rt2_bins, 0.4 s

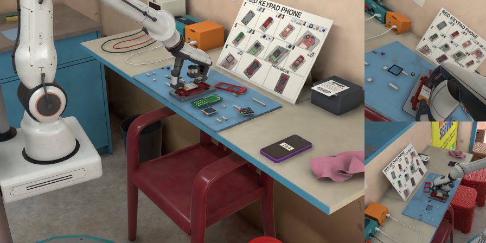R 573 85 34, -3 5 -100, 99 16 -3, 25, tips 24 35 155, 24 99 156, 9 64 89, -15 61 79, -31 59 72. Base. Camera -131 -1332 791, 37 79 -49, 90 -44 -2

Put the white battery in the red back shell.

0 128 128 124 127 128 129 237 128 128 128 128 128 128 128 128 128 128 128 128 128 128 128 128 128 128
